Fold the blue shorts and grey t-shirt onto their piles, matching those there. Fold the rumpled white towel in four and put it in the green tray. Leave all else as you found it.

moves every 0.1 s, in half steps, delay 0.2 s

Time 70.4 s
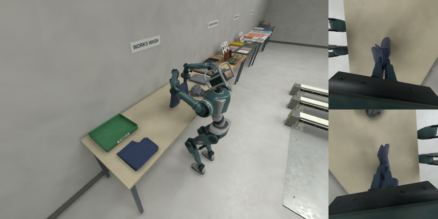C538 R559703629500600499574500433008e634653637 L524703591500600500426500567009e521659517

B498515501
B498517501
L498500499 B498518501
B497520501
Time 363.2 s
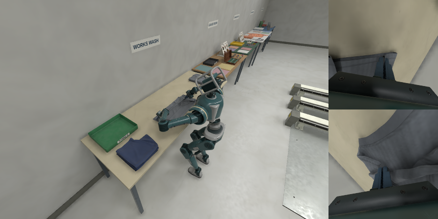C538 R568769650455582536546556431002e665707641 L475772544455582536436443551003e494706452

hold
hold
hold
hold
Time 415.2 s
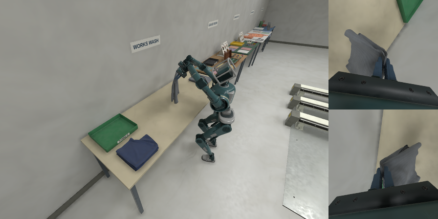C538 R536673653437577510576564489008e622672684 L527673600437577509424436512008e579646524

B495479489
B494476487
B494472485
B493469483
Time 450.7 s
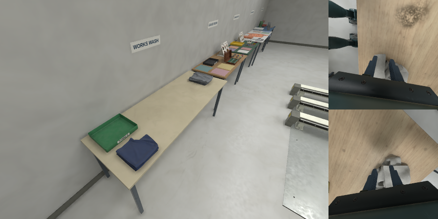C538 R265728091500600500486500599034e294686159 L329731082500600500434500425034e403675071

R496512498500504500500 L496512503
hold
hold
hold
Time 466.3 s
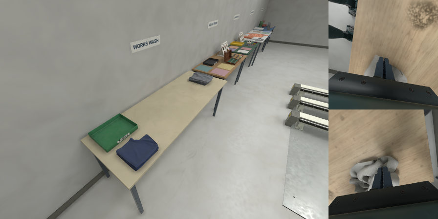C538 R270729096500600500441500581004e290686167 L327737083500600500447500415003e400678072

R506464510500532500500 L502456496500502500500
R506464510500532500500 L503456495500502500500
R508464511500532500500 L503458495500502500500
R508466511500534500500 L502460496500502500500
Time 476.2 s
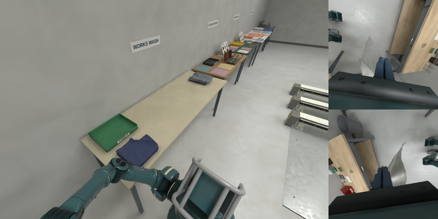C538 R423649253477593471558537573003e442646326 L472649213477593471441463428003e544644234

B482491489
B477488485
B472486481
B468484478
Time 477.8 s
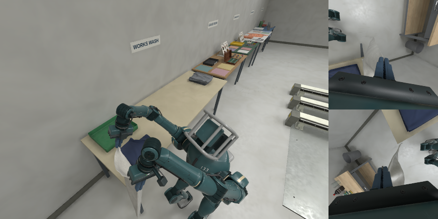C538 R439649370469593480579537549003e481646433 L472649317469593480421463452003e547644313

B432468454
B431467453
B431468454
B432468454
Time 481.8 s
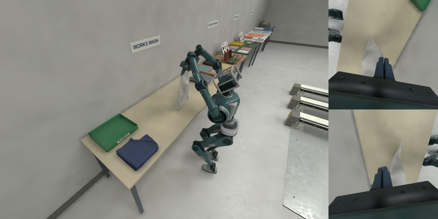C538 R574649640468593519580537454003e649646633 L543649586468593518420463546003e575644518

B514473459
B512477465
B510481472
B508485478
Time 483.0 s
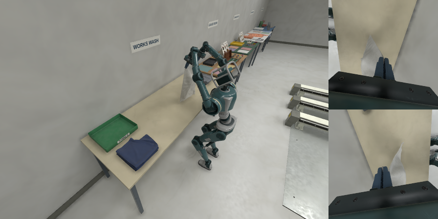C538 R596649670471593524571537441003e669646650 L557649622471593524429463559003e576644549

hold
hold
hold
hold
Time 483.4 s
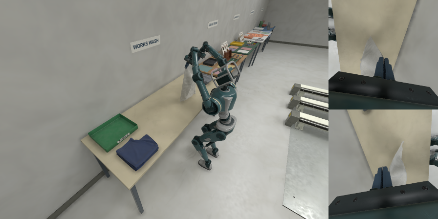C538 R597649670471593524571537441003e669646650 L557649622471593524429463559003e576644550

hold
hold
hold
hold
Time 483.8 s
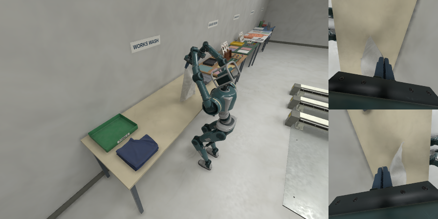C538 R597649670471593524571537441003e669646650 L557649622471593524429463559003e576644550

hold
hold
hold
hold
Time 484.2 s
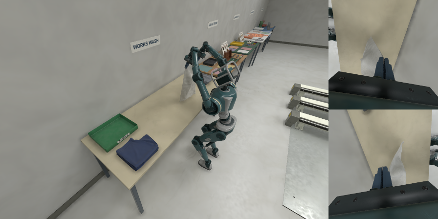C538 R597649670471593524571537441003e669646650 L557649622471593524429463559003e576644550

hold
hold
hold
hold
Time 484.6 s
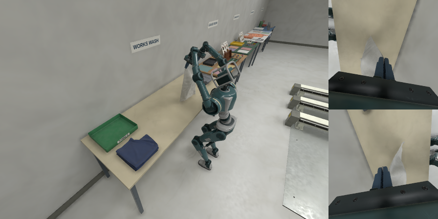C538 R597649670471593524571537440003e669646650 L557649622471593524429463559003e576644550

hold
hold
hold
hold
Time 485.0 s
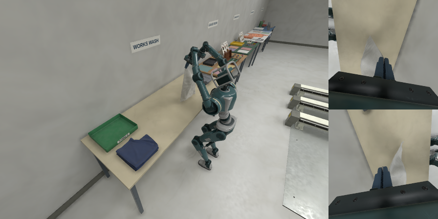C538 R597649670471593524571537441003e669646650 L557649622471593524429463559003e576644550

hold
hold
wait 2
R470500501505500507500 L471500499505500507500
R443500502512498513500 L443498498511500514500
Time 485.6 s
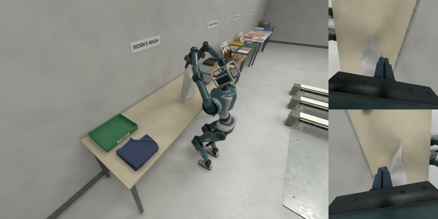C538 R597649670471593524571537441003e669646650 L557649622471593524429463559003e576644550

R428500501514498516500 L428500497512498515500
R428500504514498516500 L430500501514498516500
R433500509513498518500 L436500503514498516500
R433498509513498518500 L433500504514498516500
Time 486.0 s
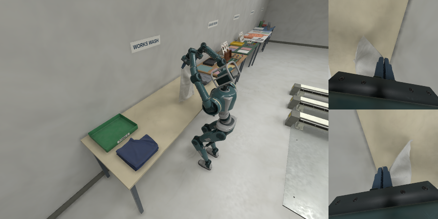C538 R585649670463588531568548444003e665646649 L545649622463588530432452556003e571644545

R435500509513498518500 L432500506514500516500
R434500511513498518500 L434500507513500518500
R436502515512498515500 L436500510512498517500
R436502519512500515500 L435502514511498514500
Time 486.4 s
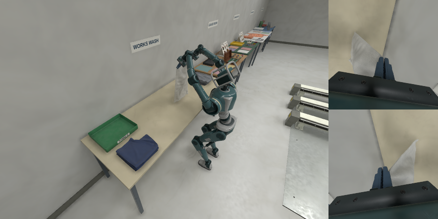C538 R569649673451578539561562451003e658648648 L530649623451578539439438549003e563646538

R434504525512500515500 L430504518512500513500
R427506528511500514500 L424506522512500513500
R425508529510500512500 L420508525511500514500
R427510528510500512500 L424510526509500513500
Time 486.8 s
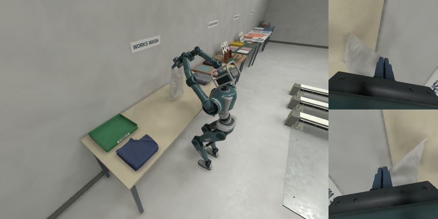C538 R557650677444570544555571456003e652650647 L517650626445571544444429544003e560648538

R435510526512500513500 L432512524510500512500
R444512523511500514500 L441512519512500513500
R459514515510500512500 L455514509510500512500
R475516505509500509500 L473516500506500510500
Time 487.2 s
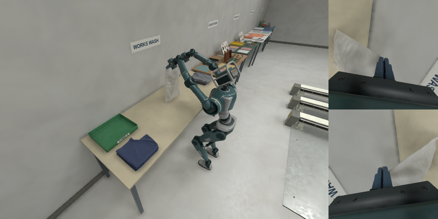C538 R542652683439563549549578461003e641654643 L501652631439563548451422539003e557654543

R501520489501500503500 L497520487501500503500
R526526480494500495500 L522526475496500496500
R547530470491500491500e550484525 L541530463494500490500
R556536461492500489500 L551534456492500489500
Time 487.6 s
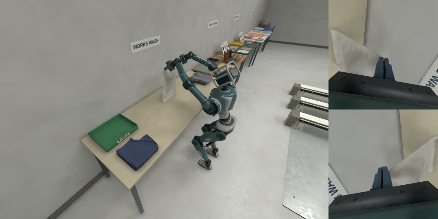C538 R539656683437558551546581464003e640656645 L497656630436559550454419537003e553656539

R558536460490500488500 L554534456490500488500
R552534464490500488500 L549532460490500488500e497490458
R533520479493500492500 L531520475
L512508490497500496500
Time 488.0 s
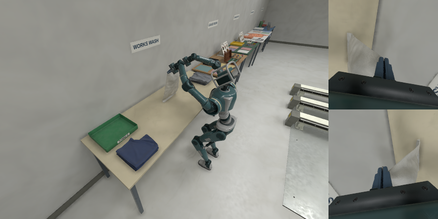C538 R550663675441566547551575459003e651654650 L508663621441566547449425541003e550654528

hold
R498502499
hold
R500500500
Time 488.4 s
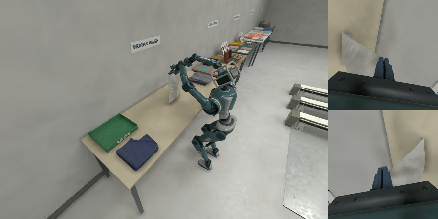C538 R553665673443568546553573458003e655653652 L511665619443568545447427542003e550653525

hold
hold
R519514485496498494500 L521512486496500494500
R540526469492498489500 L540524471493498487500
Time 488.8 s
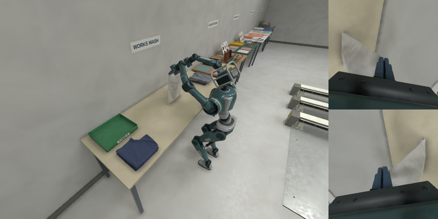C538 R553665673443568546553573458003e655653652 L511665619442568545447427542003e550653525

R551530461488500487500 L549528462489498486500
R550530463488500487500 L549528462489500486500
R549530462489500486500 L549530462489500486500
R549530462489500486500 L547530461489500486500
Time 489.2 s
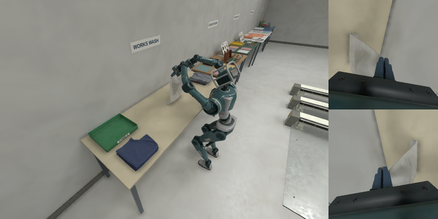C538 R561670667447574541558567454003e659653654 L518670613448575541441433546003e549653521

R549530460489500486500 L549530462487500487500
R548532464489500486500e525496504 L549532462488500485500
R548532464488500485500 L548532464489500486500
R548532464488500485500 L546532463489500486500
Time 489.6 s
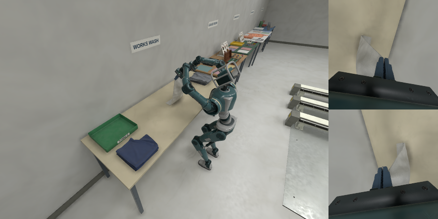C538 R571677659455582536565558450003e665653656 L529676605455582535435443551003e548653515

R546534463489500486500 L548532464488500487500e499498479
R544534466488500487500 L545534464488500487500e499500479
R544536466490500488500 L544536466490500488500e498504481
R543538468492500489500 L541538467491500487500e494508481
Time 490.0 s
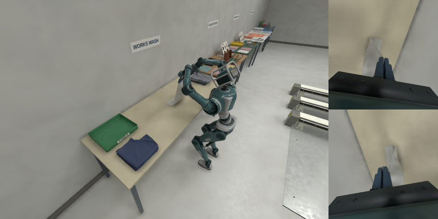C538 R582685650464589528570545445003e671654657 L540684597464589528430454555003e547654510

R541538467492500489500 L540538469492500489500
R540538469492500489500 L540540469492500489500
R540542469492500489500 L540542469492500489500
R540544469492500489500 L539542468492500489500
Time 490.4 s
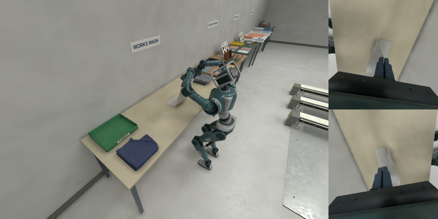C538 R590692644470593523573538443003e674655659 L547691591470593524427462557003e547655507

R539544468492500489500 L539544468492500489500
R538544470492500489500 L540544469492500489500
R538546470491500491500e512508506 L540546471491500491500
R540548471491500491500e513508505 L537546472491500491500
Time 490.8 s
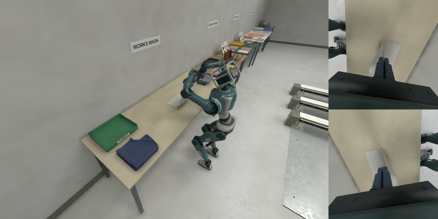C538 R598701638477596519575530441003e677657661 L556701584477596518425471559003e545657504

R539548472492500489500 L537548472492500489500e496508491
R537548472492500489500 L537550472492500489500
R534550472492500489500 L534550472492500489500
R533548474491500491500 L533548474494500490500
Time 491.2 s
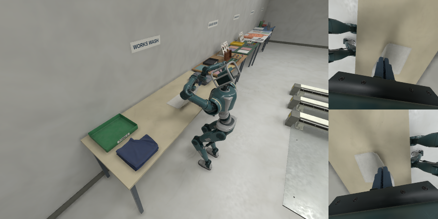C538 R606711632484598513577521440003e680659662 L564711578484598513423480560003e544660502

R520530483 L520530483496500494500
R508510493 L507510495
hold
L500500500
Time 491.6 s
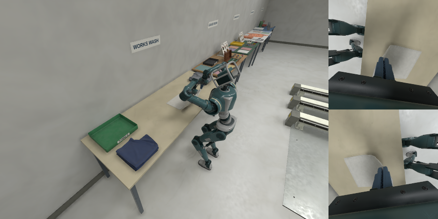C538 R612719627489599509578514439003e680662664 L569719574489599509422486561003e542662501

hold
hold
hold
hold
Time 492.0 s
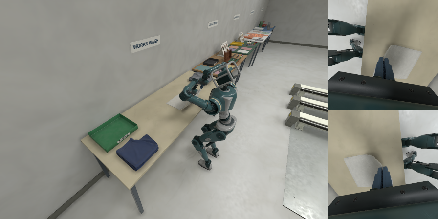C538 R612719627489599509578514439003e680662664 L569719573489599509422486561003e542662501

hold
hold
hold
R484512514 L484512514
R469522529 L469524527499502502500
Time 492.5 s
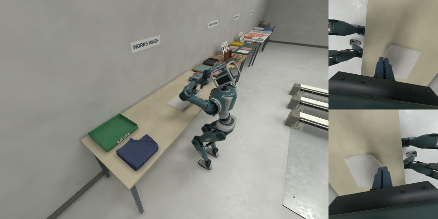C538 R612719627489599509578514439003e680662664 L569719573489599509422486561003e542662501

R461530536 L460532534
R461528536502502501500 L460530534e494510521
R462526535 L460528534502500501500
R462526535502500501500e477508502 L460526534
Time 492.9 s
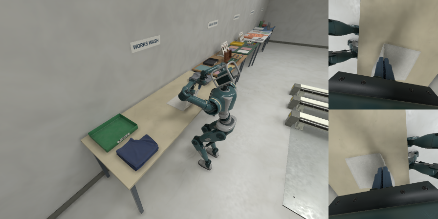C538 R605724633489599508578514439003e677665666 L563724579489599508423486562003e540665505

R460526534502500501500e477506502 L460526534501500503500
R460524534504500502500e477510502 L460526534503500504500
R460524536503500504500e476514503 L458524535
R460524536e476514503 L458524535
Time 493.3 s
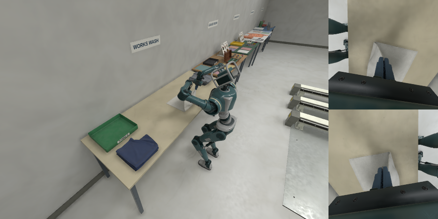C538 R596730641488599510578516439003e670668666 L553730587487599509423484562003e538668511

R460524536501500503500e475512501 L458524535501500503500
R460524536 L458524535503500504500
R460522536503500504500 L460522536
R460524536 L459522533503500504500
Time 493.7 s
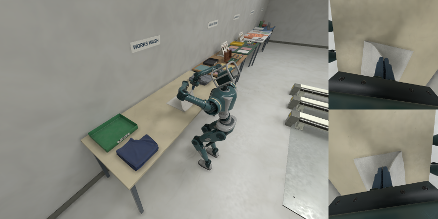C538 R587735649487599511577517439003e665671667 L544735595486598511423483561003e537671516

R460526536 L460526534
R460526534501500503500 L460526534
R459526533503500504500 L461526532502500501500
R461526532 L460528531503500504500
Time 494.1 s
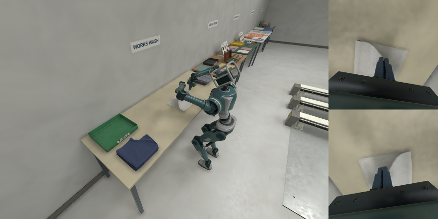C538 R580740655486598512577519439003e660674667 L537740601485598512423481561003e536674520

R462528530502500501500 L461530532
R464530531 L464530531
R463532533503500504500 L464530531502500501500
R463532533 L462532530504500502500
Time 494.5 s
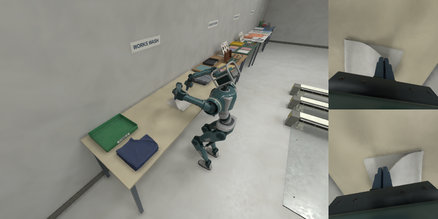C538 R572745662484598513577520439003e654678666 L529746608484598512424479561003e536679526

R463534528 L462534530
R463534528502500501500 L465534529501500503500e506518532
R463536528 L467536530501500503500
R465536529503500504500 L465536529
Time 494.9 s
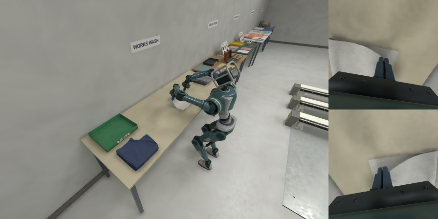C538 R564753669483598514576522439003e647684665 L521753614483598514424478561003e536684533

R465536529 L463538528502500501500
R465538529 L465538529504500502500
R466538528501498503500 L468538528503500504500
R466540528 L467540526
